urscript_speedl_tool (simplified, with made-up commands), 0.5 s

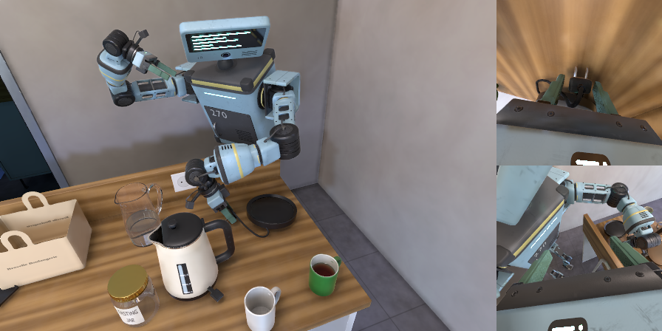R -312 298 1075, 83 56 -7, 4 -18 -98, 110. L -96 698 730, 46 89 -2, -23 14 96, 54. Camera 1626, -3 56 83, 100 5 0

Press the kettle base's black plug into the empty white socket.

right: speedl(in_tool([0.000, 0.000, 0.000, 0.00, 0.00, 0.00]), a=5)
right: rq_move(0)
left: speedl(in_tool([0.003, 0.002, -0.002, 0.07, -0.06, -0.12]), a=5)
left: rq_move(130)
